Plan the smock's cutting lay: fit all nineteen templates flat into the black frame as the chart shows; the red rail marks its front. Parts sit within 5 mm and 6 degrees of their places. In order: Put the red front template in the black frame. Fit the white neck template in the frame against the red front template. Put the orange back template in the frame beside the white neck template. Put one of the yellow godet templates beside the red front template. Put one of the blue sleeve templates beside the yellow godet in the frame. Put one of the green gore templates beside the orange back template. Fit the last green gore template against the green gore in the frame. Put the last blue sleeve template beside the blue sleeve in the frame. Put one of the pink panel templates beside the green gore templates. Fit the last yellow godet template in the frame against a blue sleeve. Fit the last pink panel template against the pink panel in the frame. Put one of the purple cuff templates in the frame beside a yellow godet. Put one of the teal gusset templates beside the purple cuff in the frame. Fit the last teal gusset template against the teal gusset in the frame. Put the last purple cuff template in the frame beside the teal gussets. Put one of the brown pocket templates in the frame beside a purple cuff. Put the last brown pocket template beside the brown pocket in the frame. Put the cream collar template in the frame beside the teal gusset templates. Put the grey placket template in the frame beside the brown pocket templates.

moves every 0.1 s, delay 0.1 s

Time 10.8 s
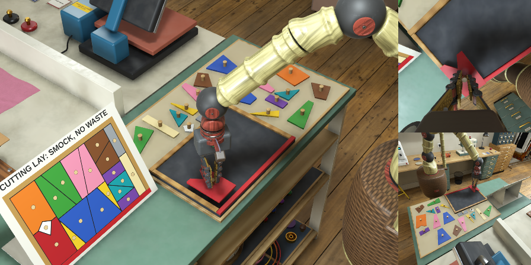C544 R503815535500600500596500527012e584680532

hold
hold
hold
R502505501500500501500
R502512502500500502500
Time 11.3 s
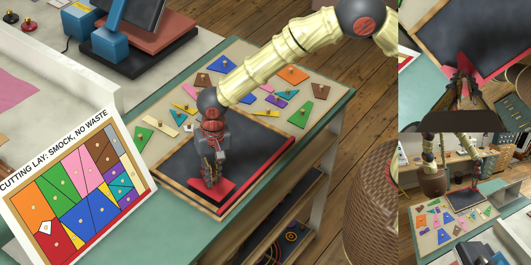C544 R503815535500600500596500527012e584680532

R502515502
R501511501
R502507500
R502503500
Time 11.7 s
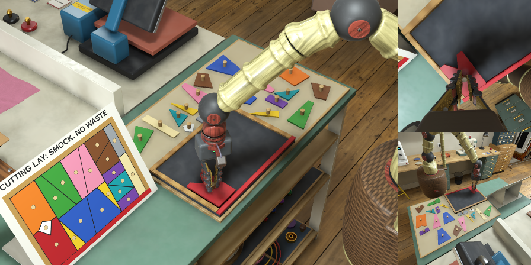C544 R503821536499600500596501527012e582682532

R502501498
R502500497
R502500497
R502500499
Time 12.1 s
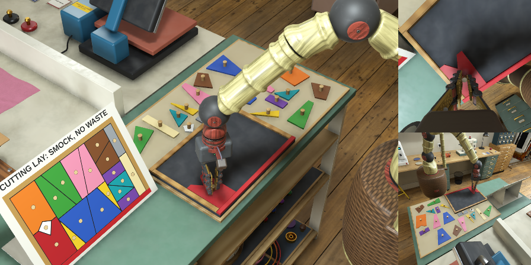C544 R503823535498600500596501527012e581683532

hold
R502500500
hold
hold
R502500500500500500513
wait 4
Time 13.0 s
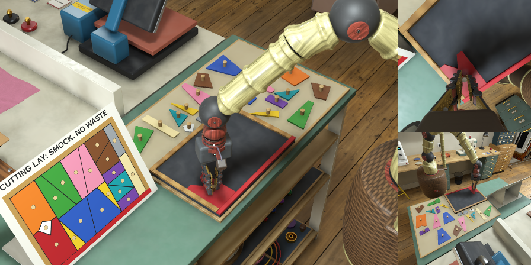C544 R503823535498600500596502527012e581683532

hold
hold
hold
R501491501
